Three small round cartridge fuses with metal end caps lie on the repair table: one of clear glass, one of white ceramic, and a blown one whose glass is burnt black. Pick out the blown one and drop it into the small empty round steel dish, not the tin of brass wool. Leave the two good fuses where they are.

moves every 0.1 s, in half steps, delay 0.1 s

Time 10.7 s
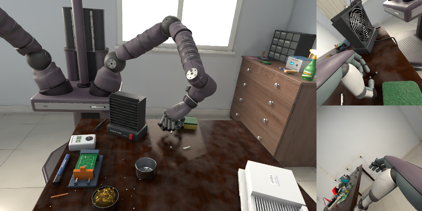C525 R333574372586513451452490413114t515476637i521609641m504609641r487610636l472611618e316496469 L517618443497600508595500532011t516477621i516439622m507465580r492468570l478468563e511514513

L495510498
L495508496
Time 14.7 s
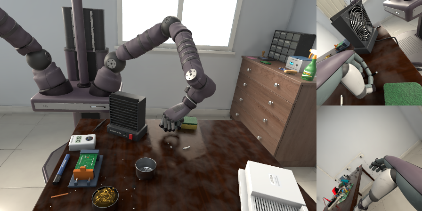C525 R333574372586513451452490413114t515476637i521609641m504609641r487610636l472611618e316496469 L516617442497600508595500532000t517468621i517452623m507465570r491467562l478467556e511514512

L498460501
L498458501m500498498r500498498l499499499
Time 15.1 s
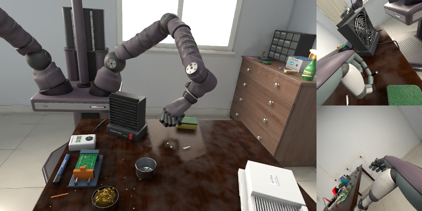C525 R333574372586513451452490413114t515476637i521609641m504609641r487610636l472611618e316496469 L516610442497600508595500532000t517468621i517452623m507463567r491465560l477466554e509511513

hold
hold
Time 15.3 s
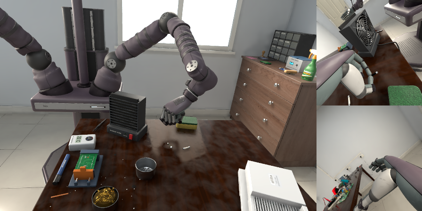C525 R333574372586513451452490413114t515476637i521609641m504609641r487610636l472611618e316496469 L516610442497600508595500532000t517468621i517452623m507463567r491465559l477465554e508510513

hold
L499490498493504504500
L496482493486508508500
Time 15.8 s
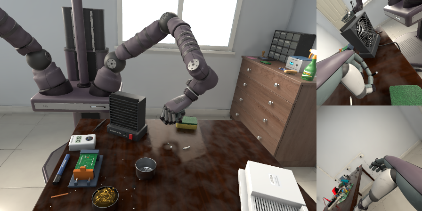C525 R333574372586513451452490413114t515476637i521609641m504609641r487610636l472611618e316496469 L516608441495600504595504530000t517468621i517452623m507463567r491465559l477465554e509510514

L481462460466524516500
L479464452464524517500
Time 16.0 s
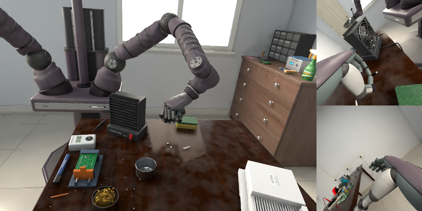C525 R333574372586513451452490413114t515476637i521609641m504609641r487610636l472611618e316496469 L514605437490599494597511522000t517468621i517452623m507463567r491465559l477465554e510512515

L474466443463524515500
L471468436463526515500
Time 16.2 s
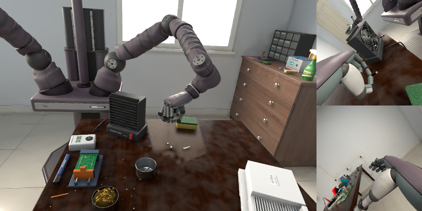C525 R333574372586513451452490413114t515476637i521609641m504609641r487610636l472611618e316496469 L512602433486598487597516516000t517468621i517452623m507463567r491465559l477465554e511513515

L468472428463526511500
L465476421463526511500
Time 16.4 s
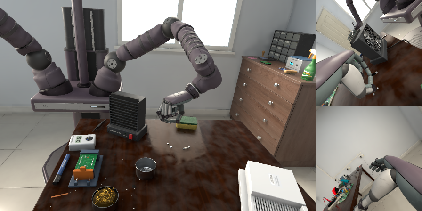C525 R333574372586513451452490413114t515476637i521609641m504609641r487610636l472611618e316496469 L510600427480596478597521507000t517468621i517452623m507463567r491465559l477465554e512516514

L461480414461526507500
L459484406461528507500
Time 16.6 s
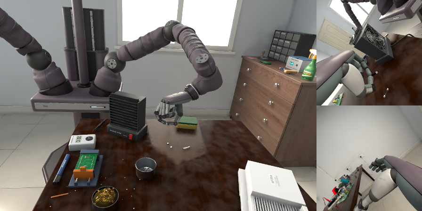C525 R333574372586513451452490413114t515476637i521609641m504609641r487610636l472611618e316496469 L506598418475591468597525495000t517468621i517452623m507463567r491465559l477465554e515521510

L455488399461528503500
L452492394462530502500
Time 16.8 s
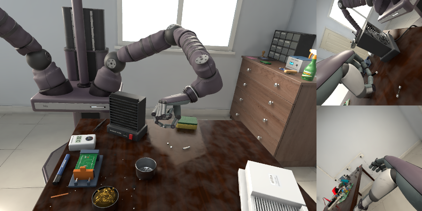C525 R333574372586513451452490413114t515476637i521609641m504609641r487610636l472611618e316496469 L503596410471587461595525484000t517468621i517452623m507463567r491465559l477465554e517526506

L449496389466530496500
L448502382468530492500
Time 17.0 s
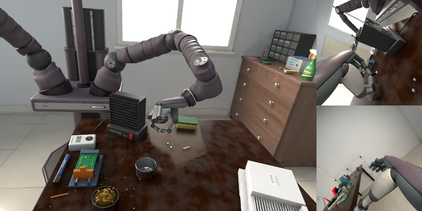C525 R333574372586513451452490413114t515476637i521609641m504609641r487610636l472611618e316496469 L499596401467583455594523473000t517468621i517452623m507463567r491465559l477465554e517530500

L447508381473532487500
L448514385477534483500
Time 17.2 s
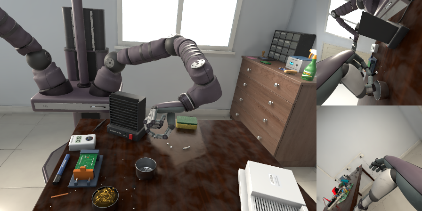C525 R333574372586513451452490413114t515476637i521609641m504609641r487610636l472611618e316496469 L495596393466581452592519466000t517468621i517452623m507463567r491465559l477465554e517533496

L454520402482532480500
L463522422487528480500
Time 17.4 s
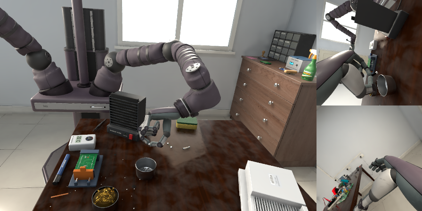C525 R333574372586513451452490413114t515476637i521609641m504609641r487610636l472611618e316496469 L491597383464579450589512456000t517468621i517452623m507463567r491465559l477465554e514537486

L474520448489522483500
L483516468492516489500
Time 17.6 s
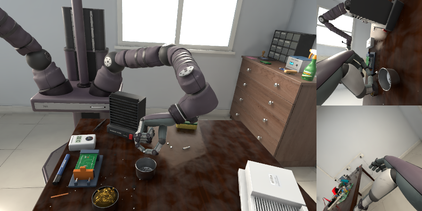C525 R333574372586513451452490413114t515476637i521609641m504609641r487610636l472611618e316496469 L488599377465579451586506449000t517468621i517452623m507463567r491465559l477465554e510541478

L491510482494510492500
L495504491497506495500
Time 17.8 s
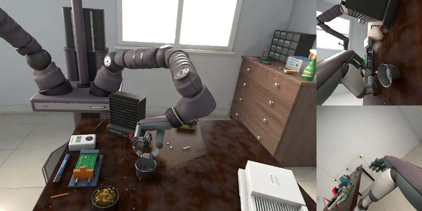C525 R333574372586513451452490413114t515476637i521609641m504609641r487610636l472611618e316496469 L487601374465579450583502444000t517468621i517452623m507463567r491465559l477465554e507543472

hold
L498500501499502498500
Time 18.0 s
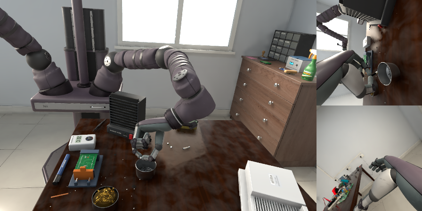C525 R333574372586513451452490413114t515476637i521609641m504609641r487610636l472611618e316496469 L487601374465579450582501443000t517468621i517452623m507463567r491465559l477465554e506543472

hold
Lt500497500i501504497
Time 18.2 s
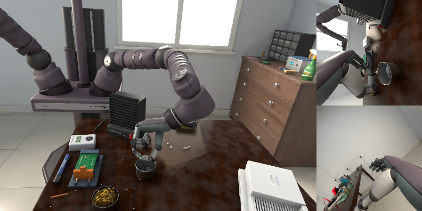C525 R332574372586513451452490413114t515476637i521609641m504609641r487610636l472611618e316496469 L487601373465580450582500443000t517468621i517452623m507463567r491465559l477465554e506543471

hold
hold
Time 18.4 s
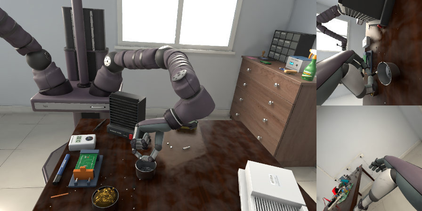C525 R333574372586513451452490413114t515476637i521609641m504609641r487610636l472611618e316496469 L487602373465579450582500443000t517468622i517452623m507463567r491465559l477465554e506543472

L495510498
L491522496
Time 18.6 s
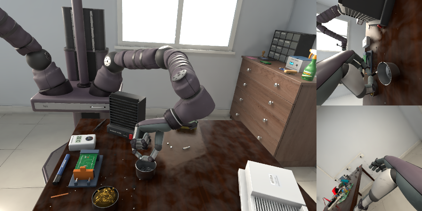C525 R333574372586513451452490413114t515476637i521609641m504609641r487610636l472611618e316496469 L487602373465579450582500443000t517468622i518452623m507463567r491465559l477465554e506543472

L488530495
L491530496
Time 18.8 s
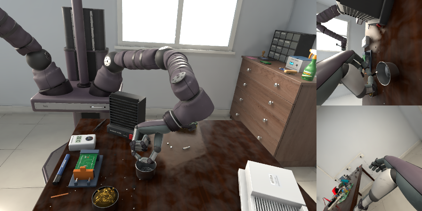C525 R333574372586513451452490413114t515476637i521609641m504609641r487610636l472611618e316496469 L486604373465579450582500443000t517468622i518452623m507463567r491465559l477465554e506544471

L494524497
L495518498
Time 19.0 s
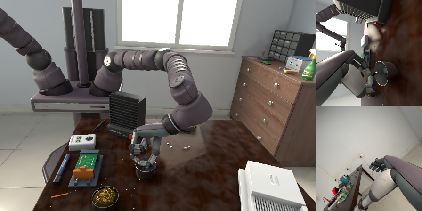C525 R333574372586513451452490413114t515476637i521609641m504609641r487610636l472611618e316496469 L485607372465579450582500443000t517468622i518452623m507463567r491465559l477465554e506545470

hold
hold
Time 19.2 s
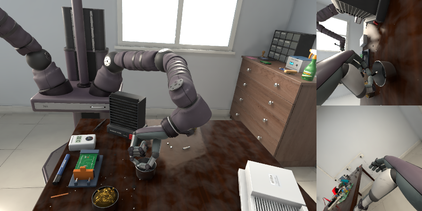C525 R333574372586513451452490413114t515476637i521609641m504609641r487610636l472611618e316496469 L485608372465579450582500443000t517468622i518452623m507463567r491465559l477465554e506546470

hold
hold
Lt500499500i500502499
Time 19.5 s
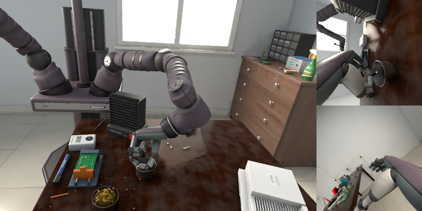C525 R333574372586513451452490413114t515476637i521609641m504609641r487610636l472611618e316496469 L485608372465579450582500443000t517468622i518452623m507463567r491465559l477465554e506546470

L501496502t501500500i500501500
Lt500502500i500498500
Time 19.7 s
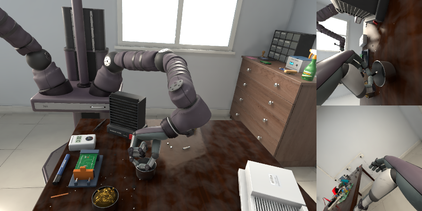C525 R333574372586513451452490413114t515476637i521609641m504609641r487610636l472611618e316496469 L485608372465579450582500443000t517468622i517452623m507463567r491465559l477465554e506546470

L498492501t499505501i499495500
L496482502503500496500t498511500i499487500m500500502r500501503l500501502
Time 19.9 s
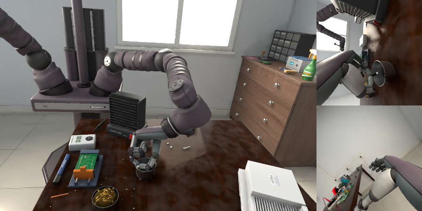C525 R333574372586513451452490413114t515476637i521609641m504609641r487610636l472611618e316496469 L485608372465579450582500443000t517469622i517451623m507463567r491465559l477465554e506546470

L492468502504498491500t498519501i498478499m500501507r500502506l501502505
L480448506507496483500t499517504i499477504m500501507r500503508l501501506e491456505
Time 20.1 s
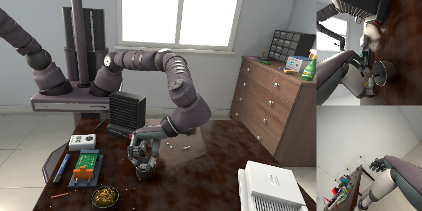C525 R333574372586513451452490413114t515476637i521609641m504609641r487610636l472611618e316496469 L485606372467580451582499443014t516479622i516439623m507463570r491466562l477467556e505544470

L464430508510496476500t499512503i499484504m500501507r500502506l501501505
L439416512513494470500t500506503m500501506r500501504l500501504
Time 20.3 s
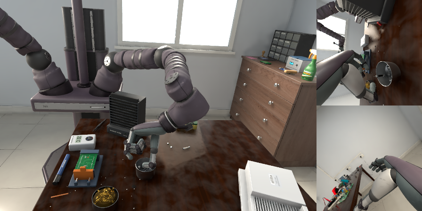C525 R333574372586513451452490413114t515476637i521609641m504609641r487610636l472611618e316496469 L484603372470583452583497444028t515488625i515427625m507464574r491467566l478467559e505543470

L415410518516494466500r500500503
L397416523515492465500
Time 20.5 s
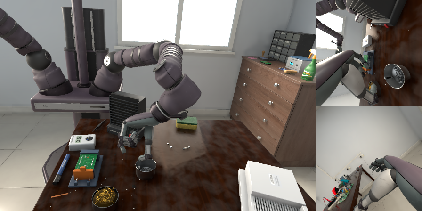C525 R333574372586513451452490413114t515476637i521609641m504609641r487610636l472611618e316496469 L479596373478586455583492445033t515492626i515424627m507465578r491468568l478468562e503536471

L387424526515492465500m500500501
L389438525514494467500
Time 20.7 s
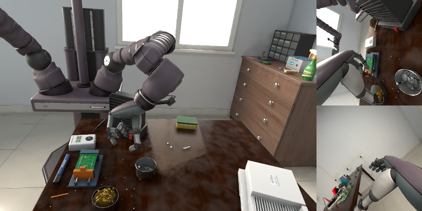C525 R332574372586513451452490413114t515476637i521609641m504609641r487610636l472611618e316496469 L469589376490591459583485446034t515492627i515424627m507465579r491468570l478468562e497524472

L400450524513496470500
L418464521510496476500
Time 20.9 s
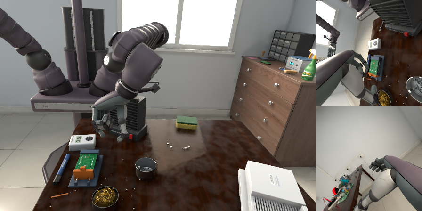C525 R332574372586513451452490413114t515476637i521609641m504609641r487610636l472611618e316496469 L461584378499593463582480447033t515492627i515424627m507465579r491468570l478468562e492518472

L438474515507496483500
L463486511503498489500
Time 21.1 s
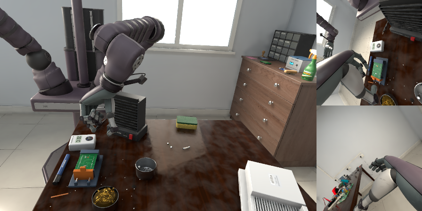C525 R332574372586513451452490413114t515476637i521609641m504609641r487610636l472611618e316496469 L457582379504594465582477447033t515492627i515424627m507465579r491468570l478468562e490517472

hold
L495496503
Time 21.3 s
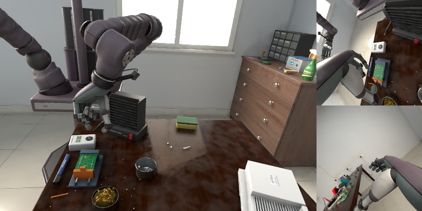C525 R332574372586513451452490413114t515476637i521609641m504609641r487610636l472611618e316496469 L453581380507594466581475447033t515492627i515424627m507465579r491468570l478468562e487514471

L498496501500500500500
hold
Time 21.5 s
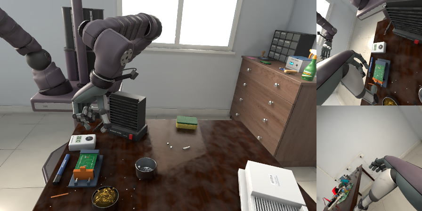C525 R332574372586513451452490413114t515476637i521609641m504609641r487610636l472611618e316496469 L453581380507594466581474447033t515492627i515424627m507465579r491468570l478468562e487514471

hold
hold
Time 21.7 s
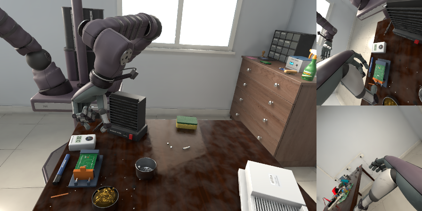C525 R332574372586513451452490413114t515476637i521609641m504609641r487610636l472611618e316496469 L453581380507594466581474447033t515492627i515424627m507465579r491468570l478468562e487514471

hold
hold
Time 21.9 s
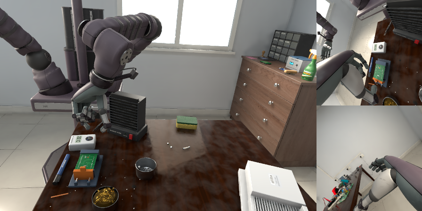C525 R332574372586513451452490413114t515476637i521609641m504609641r487610636l472611618e316496469 L453581380507594466581475447033t515492627i515424627m507465579r491468570l478468562e487514471

hold
hold
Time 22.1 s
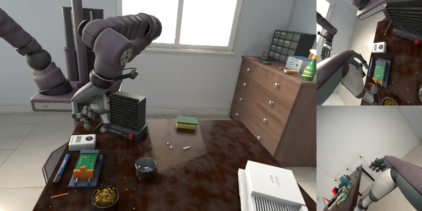C525 R332574372586513451452490413114t515476637i521609641m504609641r487610636l472611618e316496469 L453581380507594466581475447033t515492627i515424627m507465579r491468570l478468562e487514471

hold
hold
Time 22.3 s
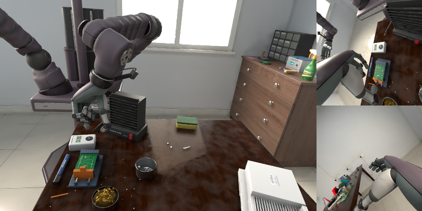C525 R332574372586513451452490413114t515476637i521609641m504609641r487610636l472611618e316496469 L453581380507594466581475447033t515492627i515424627m507465579r491468570l478468562e487514471

done
